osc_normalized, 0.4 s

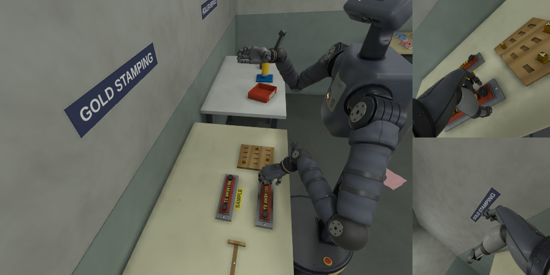R 433 -82 1397, 5 98 17, 98 -9 20, 96, tips 15 -12 123, 21 106 124, 4 106 125, -13 107 122, -28 104 102. L 324 160 899, 0 0 -100, -100 2 0, 39, tips 15 -9 125, 16 -84 125, 6 -44 74, -10 -40 66, -21 -39 59. Base. Camera 395 820 1726, 23 -73 -65, -97 -23 -9

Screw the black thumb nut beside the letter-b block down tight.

[0.000, 0.000, 0.000, 0.000, 0.000, 0.000, -1.00, 0.000, 0.000, 0.000, 0.000, 0.000, 0.000, 0.000, 0.000, 0.000, 0.000, 0.000, 0.000, 0.000, 0.000, 0.000, 0.007, -0.003, -0.006, 0.001, 0.001, 0.083, 0.33, 0.000, -0.038, 0.000, -0.001, 0.057, 0.000, 0.000, 0.000, 0.000, 0.000, 0.000, 0.000, 0.000, 0.000, 0.000, 0.000, 0.000, 0.000]
